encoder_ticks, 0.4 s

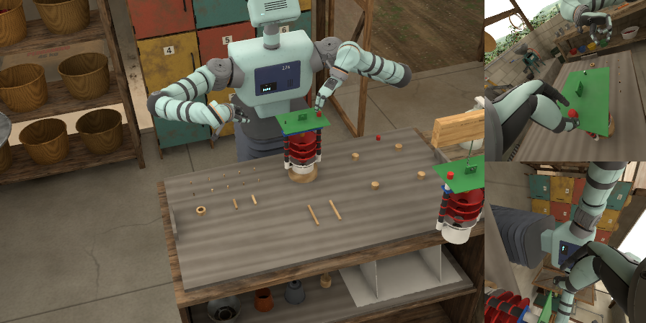R joints 75 75 -51 98 -66 128 -9, 362 -194 291, -9 77 -63, -100 -5 8, 7, tips 12 25 104, 13 53 106, 5 36 62. L joints 76 53 -30 118 124 -102 71, 400 62 302, -19 -19 -96, -70 71 0, 16, tips 13 -19 104, 13 -60 106, 5 -36 62. Torso joints 270. Base. Camera 1873 -493 1306, -78 14 -62, 24 97 -8
2898,2902,1470,3164,1303,3506,1946,7,12,25,104,13,53,106,5,36,62,2917,2655,1707,3395,3455,892,2854,16,13,-19,104,13,-60,106,5,-36,62,270,0,0,2048

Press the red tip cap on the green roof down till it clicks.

2899,2903,1470,3164,1303,3507,1947,7,12,25,104,13,53,106,5,37,62,2900,2674,1730,3420,3474,883,2862,16,13,-19,105,13,-59,106,5,-37,62,269,0,0,2048
